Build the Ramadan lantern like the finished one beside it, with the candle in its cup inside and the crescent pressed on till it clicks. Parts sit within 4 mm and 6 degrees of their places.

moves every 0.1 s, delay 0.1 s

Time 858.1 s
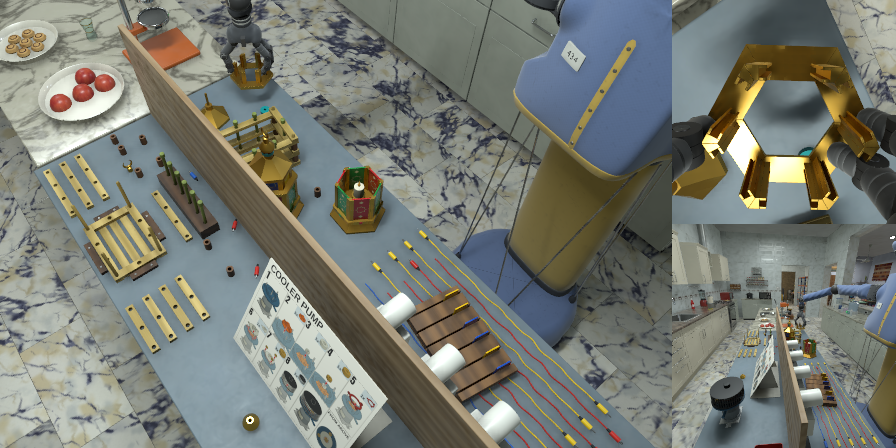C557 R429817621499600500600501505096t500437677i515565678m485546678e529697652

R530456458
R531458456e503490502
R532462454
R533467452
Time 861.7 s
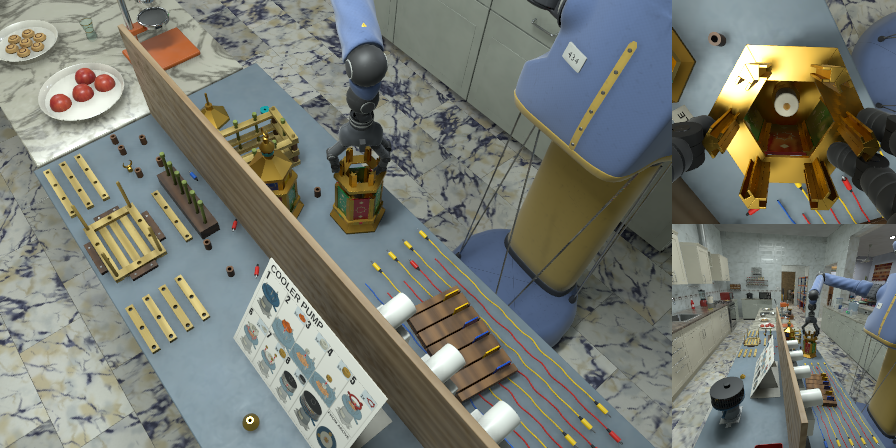C557 R514797493500600505600500505096t500437677i515565678m485546678e498668585

R500515500
R501514500
R501510500
R502507500
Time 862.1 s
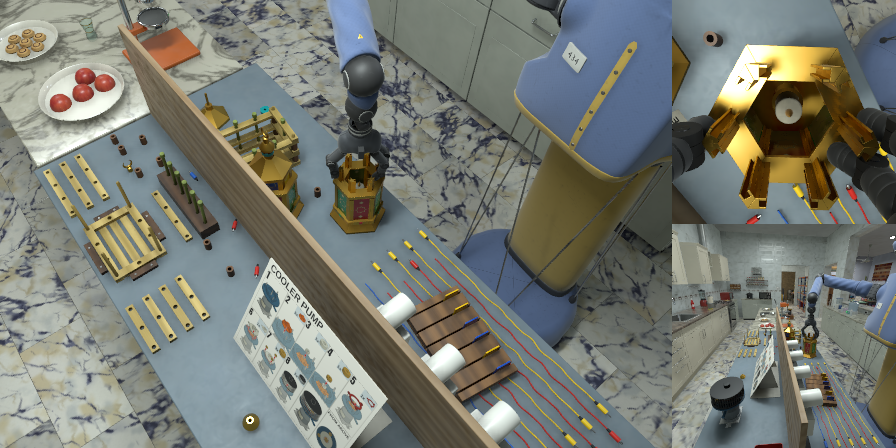C557 R513803493500600506600500505096t500437677i515565678m485546678e497671584

R502505499
R502503499
R501501499
hold
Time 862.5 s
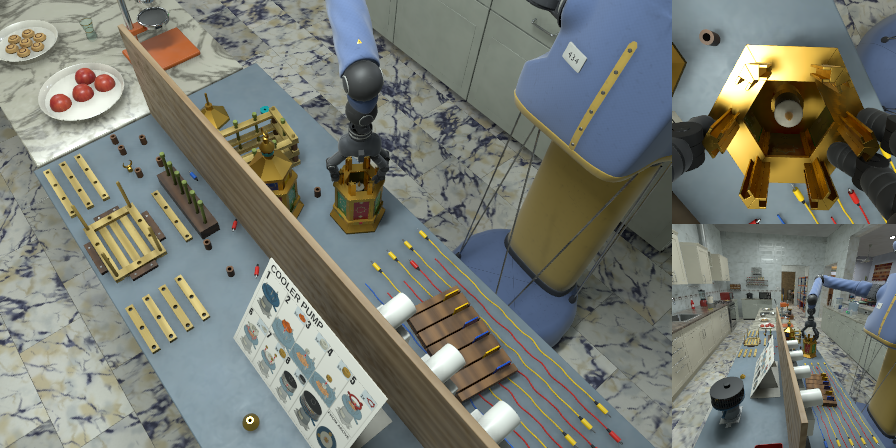C557 R513806493500600506600500505096t500437677i515565678m485546678e497674583

R502498500
Re500499502
hold
hold
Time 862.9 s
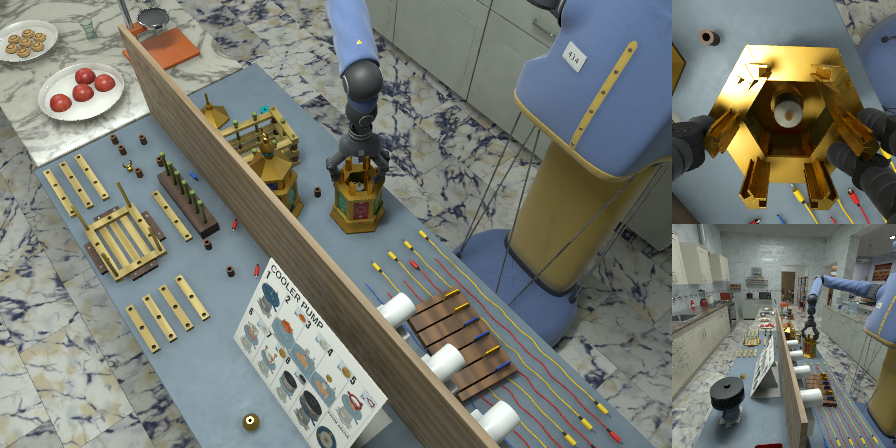C557 R513806493500600506600500505096t500437677i515565678m485546678e497673583

R501500500
R501501500t500513500i500483500m500499500
Rt500504500i500494500
Rt500499500i500501500m500501500
